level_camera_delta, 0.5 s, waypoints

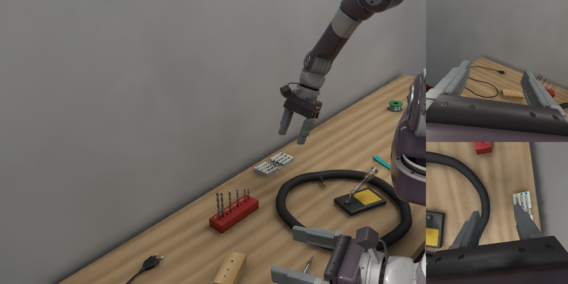R 194 638 1234, -33 93 -15, -67 -13 73, 60. L 96 545 615, -88 7 47, 47 -7 88, 94. Camera 796, -3 46 89, 100 7 0

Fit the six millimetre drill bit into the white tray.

R508498495499500499500 L500500501500500500500
